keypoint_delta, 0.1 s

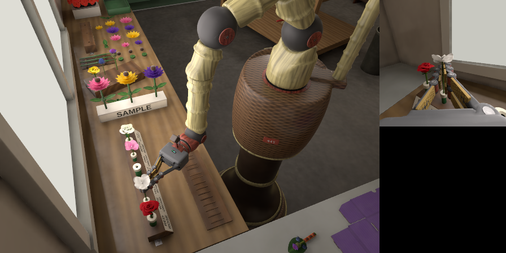R -144 757 441, -61 1 -80, -80 0 61, 2. Base. Camera 1772, 0 73 68, 100 0 0

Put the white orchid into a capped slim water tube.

R501529500496500503503500498 B500500500
